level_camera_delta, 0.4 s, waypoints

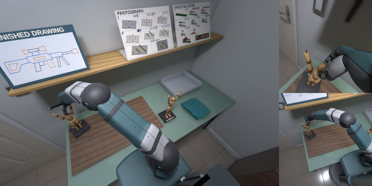R -548 650 427, -21 95 -23, -61 5 79, 16, tips 17 23 125, 16 64 126, 6 45 62. Base. Head -28 47. Camera 947, 0 73 68, 100 0 0

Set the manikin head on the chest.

R500508500498502500485t501512498i502488497m500500500 B500500500
